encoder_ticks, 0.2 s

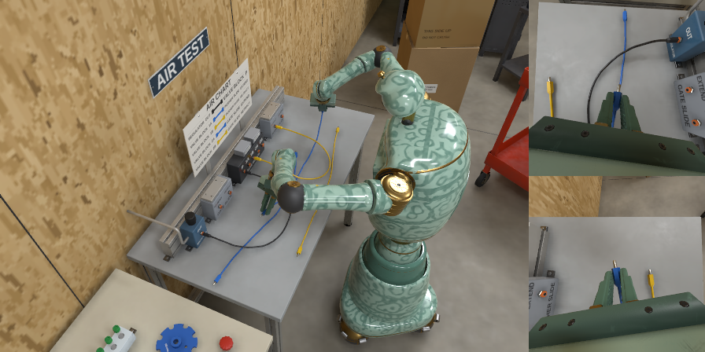R joints 109 62 -113 115 107 -119 -8, 459 -405 112, 10 -49 -87, -98 -20 0, 13. L joints 112 32 -117 108 114 -114 2, 498 246 111, 19 50 -85, 93 -36 1, 13. Torso joints 309. Base. Camera 75 1181 1358, 28 -63 -72, -93 -35 -6
3294,2754,767,3354,3263,700,1956,13,3327,2418,712,3275,3341,747,2069,13,309,0,0,2048

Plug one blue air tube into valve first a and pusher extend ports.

3320,2752,805,3352,3273,687,1843,0,3349,2388,756,3263,3352,733,1982,0,309,0,0,2048
